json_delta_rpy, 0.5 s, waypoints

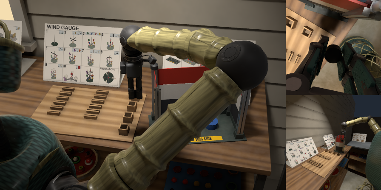R 593 -86 255, 0 1 -100, -87 -50 -1, 29. Base. Camera -322 -611 1040, 70 38 -61, 45 -89 -3

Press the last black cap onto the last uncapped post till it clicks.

{"arm": {"position": {"x": 19.6, "y": -84.0, "z": 104.6}, "rotation": {"roll": -0.4, "pitch": 0.1, "yaw": -0.1}, "grip": 0.18}, "base": {"forward": 0.1, "left": 0.0, "turn_left": 0.0}}
